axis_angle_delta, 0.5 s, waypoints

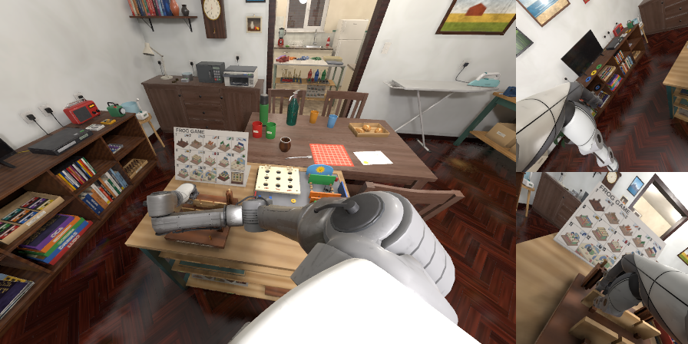R 711 -168 71, 12 -21 -97, 58 -78 24, 1, tips 17 40 134, 26 56 135, 6 58 135, -11 39 68. L 353 420 492, -1 0 -100, -97 -26 1, 104, tips 9 10 133, 25 -112 135, 6 -113 135, -11 -113 131. Base. Head -42 42. Camera 116 -53 719, 55 -50 -67, -67 -74 0

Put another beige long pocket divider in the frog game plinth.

right position: 0.0 -0.1 -0.1; rotation: 0.13 0.96 0.26 0.1; gripper: 0.3; thumb: 0.0 -0.1 0.0; index: 0.0 0.1 0.0; middle: 0.0 0.1 0.0; ring: 0.0 0.0 0.0
left position: 0.0 0.0 0.0
base: 0.0 0.0 0.0
